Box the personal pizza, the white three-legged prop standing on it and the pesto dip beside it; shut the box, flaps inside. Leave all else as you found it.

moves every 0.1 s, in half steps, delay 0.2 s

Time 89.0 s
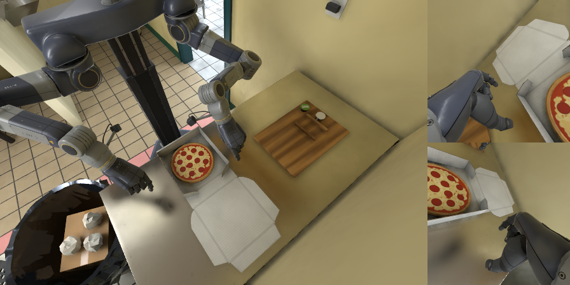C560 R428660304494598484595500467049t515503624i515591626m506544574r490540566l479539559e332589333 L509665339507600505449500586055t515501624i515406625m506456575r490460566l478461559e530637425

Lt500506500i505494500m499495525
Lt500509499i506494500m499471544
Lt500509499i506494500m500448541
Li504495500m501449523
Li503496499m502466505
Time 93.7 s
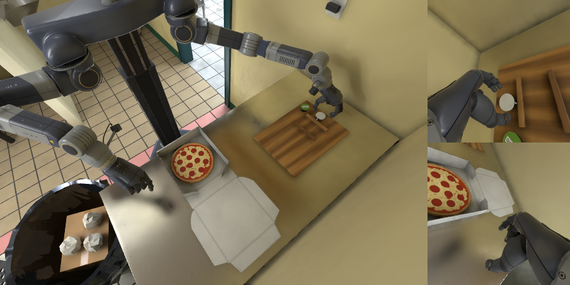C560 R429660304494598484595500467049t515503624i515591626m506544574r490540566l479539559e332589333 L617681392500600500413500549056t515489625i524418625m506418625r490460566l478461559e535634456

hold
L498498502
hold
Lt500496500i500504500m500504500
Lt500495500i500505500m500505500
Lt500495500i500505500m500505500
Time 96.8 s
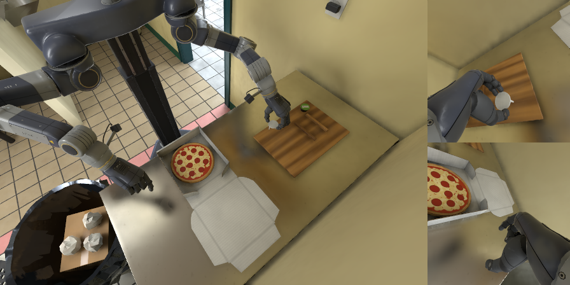C560 R429660304494598484595500467049t515503624i515591626m506544574r490540566l479539559e332589333 L556668370501600499422501562037t515481625i523428625m506429625r490460564l479461557e530644460

L400498468500512500500e500504451
L400498466500512500500e499502445
L400498466500512500500t499497500i500502500e498500439
L400498468500512500500e496500432
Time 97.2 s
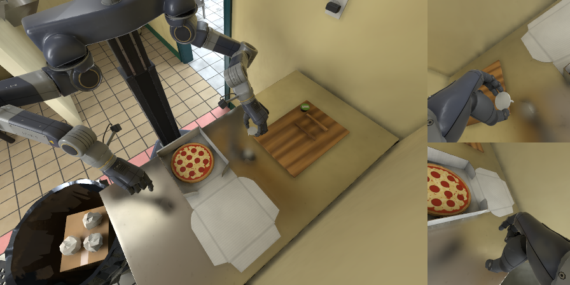C560 R429660304494598484595500467049t515503624i515591626m506544574r490540566l479539559e332589333 L531668361501600500428501570037t515481625i523428625m506429625r490460564l479461557e530645451

L398498468500512502500e490498427
L400498466500512502500e485496424
L400498466500512500500e479496421
L400498468500512500500e474494418
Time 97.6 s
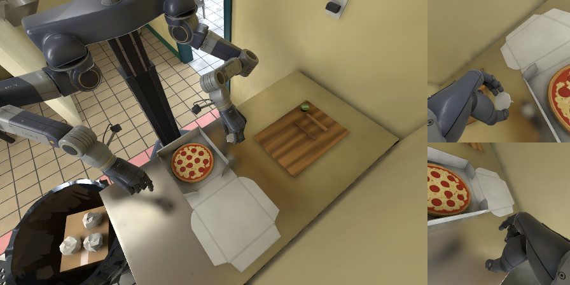C560 R429660304494598484595500467049t515503624i515591626m506544574r490540566l479539559e332589333 L511668355501600500434500575037t514481625i524428626m506429625r490460564l479461557e529645436

L400498468500512500500e469492420
L400498468498512502500e463492422
L404502469498512502500
L425520477500510500500
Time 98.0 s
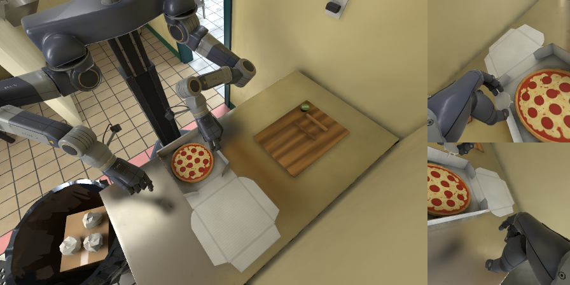C560 R428660304494598484595500467049t515503624i515591626m506544574r490540566l479539559e332589333 L486668346500600500443500582037t514481625i524429626m506429625r490460564l479461557e523644418

L450540485500506500500
L474558496
L494566501e497526520
L502554502t501496499e503518519
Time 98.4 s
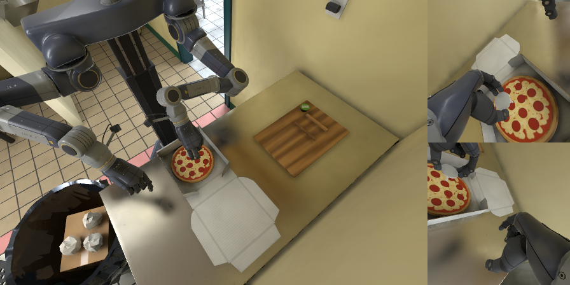C560 R428660304494598484595500467049t515503624i515591626m506544574r490540566l479539559e332589333 L469672340500600500448500586037t514481625i524429626m506429625r490460564l479461557e515645407

L501532504
L501514504
hold
hold
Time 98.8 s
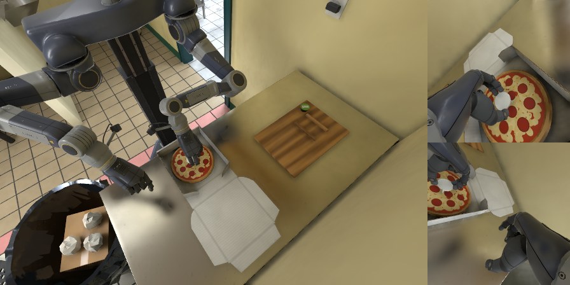C560 R429660304494598484595500467049t515503624i515591626m506544574r490540566l479539559e332589333 L468684339500600500448500586037t515480625i524428626m506429625r490460564l479461557e514649410

hold
Lt500498500
Lt500499500i500501500m500501500
L500498502t500501500i500499500m500499500
Lt500502500i500498500m500497500
Lt500503500i500496500m500496500
L502500502t500504500i500495500m500495500
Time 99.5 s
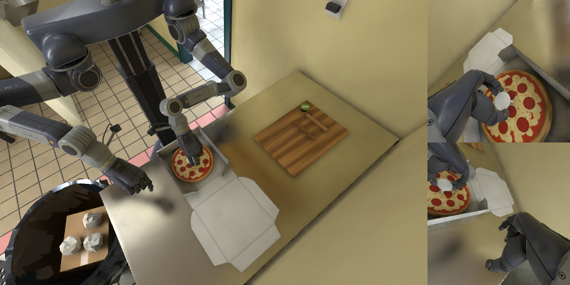C560 R428660304494598484595500467049t515503624i515591626m506544574r490540566l479539559e332589333 L468684339500600500448500586038t515481625i524428626m506428625r490460564l479461557e514649410

Lt500507500i500491500m500492500r500500501l500500501
Li500493500r500500502l500500502
hold
Li500499500
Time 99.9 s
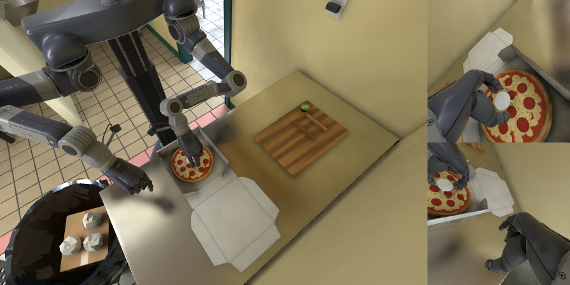C560 R428660304494598484595500467049t515503624i515591626m506544574r490540566l479539559e332589333 L468684339500600500448500586052t515487625i524420626m506420626r490460564l479461558e514649410

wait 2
L500494502
L499474504t500499500
L501454504
L509434506
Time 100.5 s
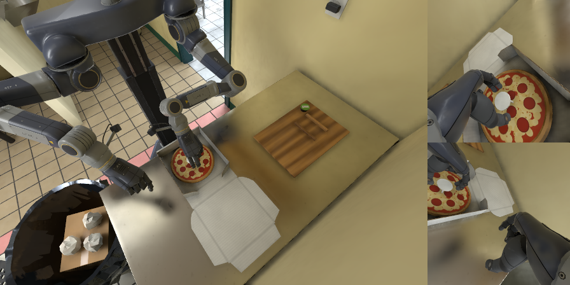C560 R428660304494598484595500467049t515503624i515591626m506544574r490540566l479539559e332589333 L468684339500600500448500586057t515489624i524417626m506418626r490460566l479461559e514649410

L522426512500500498500e518466489
L550452527503502496500e535474522
L578482542503502494500e547492559
L591498548503502494500e547502579
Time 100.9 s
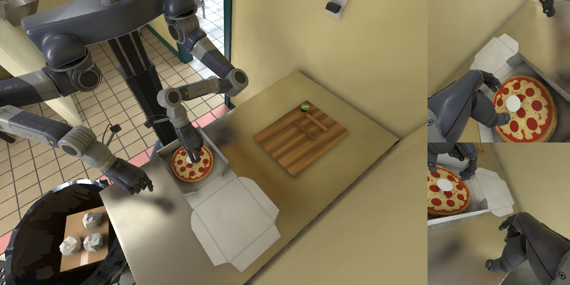C560 R428660304494598484595500467049t515503624i515591626m506544574r490540566l479539559e332589333 L469673340500600500449500586056t515489624i524417626m506418626r490460566l479461559e516644408

L595502549505502493500e542502584
L595502549505502493500e537498590
L593502549503502492500e531498593
L593502547503502492500e522496593
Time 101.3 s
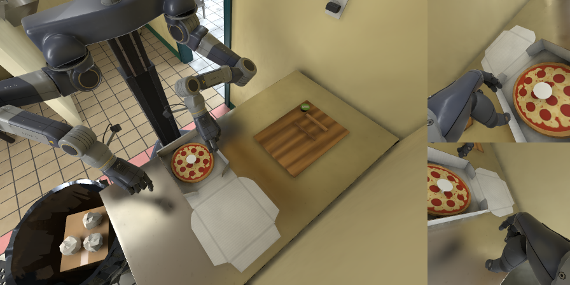C560 R429660304494598484595500467049t515503624i515591626m506544574r490540566l479539559e332589333 L489669350505600502450501587056t515489624i524417626m506418626r490460566l479461559e526643424

L593502547505502493500e517494590
L593502549505502495500e509492589
L593502549503500494500e503492586
L593500547503500492500e500490581
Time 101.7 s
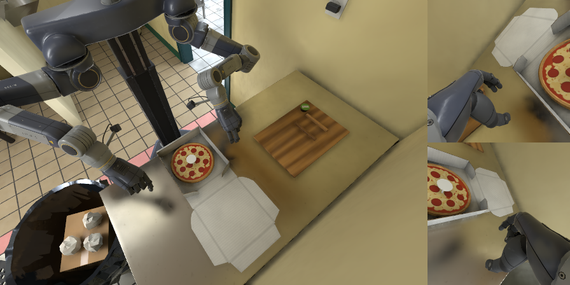C560 R428660304494598484595500467049t515503624i515591626m506544574r490540566l479539559e332589333 L510669360511599505452501588056t515489624i524417626m506418626r490460566l479461559e532643445

L593500547503502492500e495490574
L593500547503502492500e490488567
L593502549503502492500e488488559
L593502549503502494500e488486555
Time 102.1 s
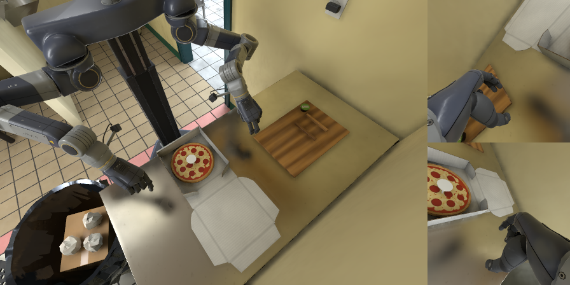C560 R429660304494598484595500467049t515503624i515591626m506544574r490540566l479539559e332589333 L532670371516598508453501588056t515489624i524417626m506418626r490460566l479461559e531641463

L593502547503502494500
L593502547503502492500
L591502546503502492500
L591500546503500492500e496482526
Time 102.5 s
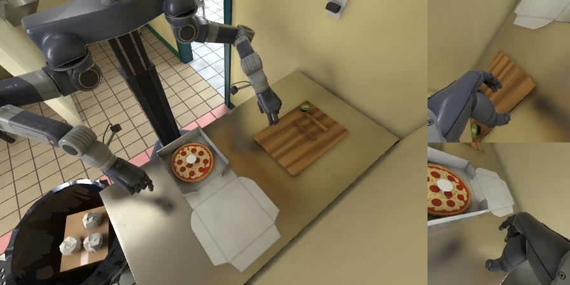C560 R429660304494598484595500467049t515503624i515591626m506544574r490540566l479539559e332589333 L550670380520598510454501589056t515489624i524417626m506418626r490460566l479461559e529638476

L593500547503500492500e499480520
L593500547503502492500e500484514
L591502546503502492500e501490508
L587506546503502494500e504490503
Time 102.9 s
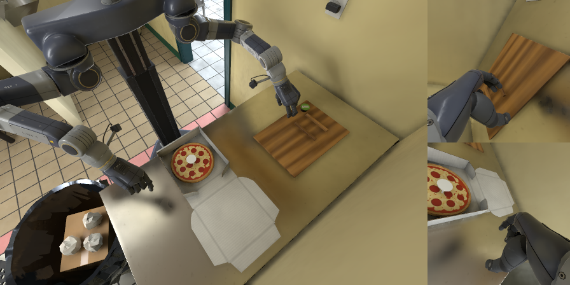C560 R429660304494598484595500467049t515503624i515591626m506544574r490540566l479539559e332589333 L574671392526596513455500589056t515489624i524417626m506418626r490460566l479461559e527635482

L582510543503502494500e505494497
L569522536e503502492
L554534528e502508490
L530524515
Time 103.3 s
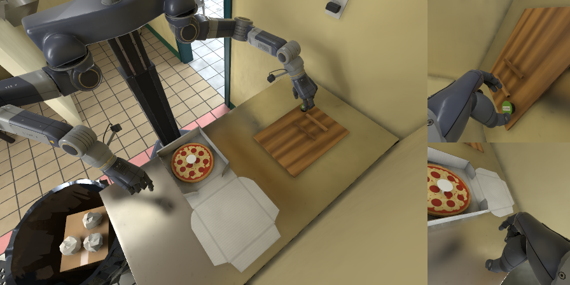C560 R429660304494598484595500467049t515503624i515591626m506544574r490540566l479539559e332589333 L592672401530594514456500590056t515489624i524417626m506418626r490460566l479461559e528632483

hold
hold
hold
hold
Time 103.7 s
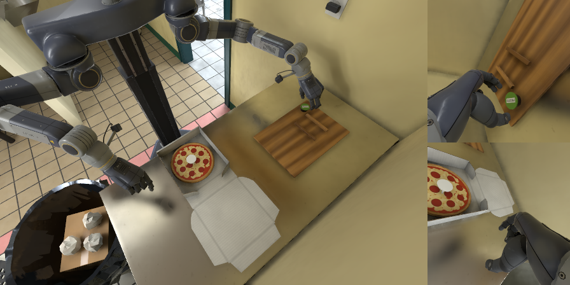C560 R429660304494598484595500467049t515503624i515591626m506544574r490540566l479539559e332589333 L603677406530594515456500590056t515489624i524417626m506418626r490460566l479461559e528633482

hold
L498520502
L498540502
L498542502
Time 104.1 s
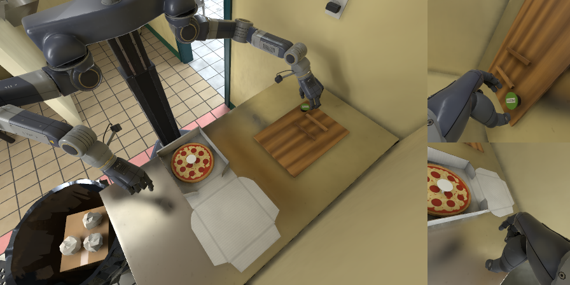C560 R429660304494598484595500467049t515503624i515591626m506544574r490540566l479539559e332589333 L602678406531594515456500590056t515489624i524417626m506418626r490460566l479461559e528633482

L498534502
L498520502
hold
hold
